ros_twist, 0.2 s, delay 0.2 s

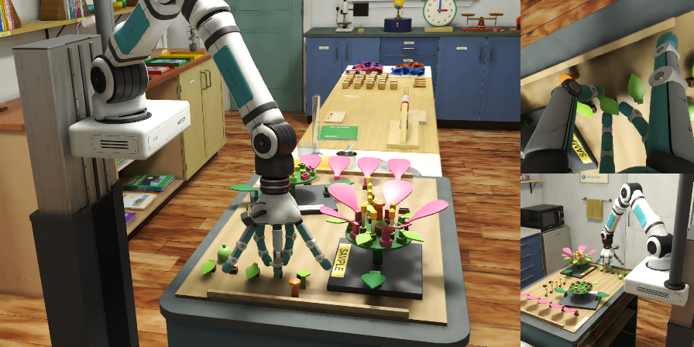R 528 -316 55, 3 -12 -99, -27 96 -13, 38, tips 0 -27 146, 101 -33 139, 16 21 147, -16 22 147, -98 -32 141. Base. Camera 770 -1396 634, -23 92 -33, 97 23 -3

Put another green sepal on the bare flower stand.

twist: {linear: {x: -0.064, y: 0.128, z: 0.059}, angular: {x: 0.03, y: 0.01, z: -0.16}}
gripper: {position: 0.023}
thumb: {thumb_x: 0.000, thumb_y: 0.000, thumb_z: 0.000}
index: {index_x: 0.000, index_y: 0.000, index_z: 0.000}
middle: {middle_x: 0.000, middle_y: 0.000, middle_z: 0.000}
ring: {ring_x: 0.000, ring_y: 0.000, ring_z: 0.000}
little: {little_x: 0.000, little_y: 0.000, little_z: 0.000}
cmd_vel: {linear: {x: 0.000, y: 0.000}, angular: {z: 0.00}}
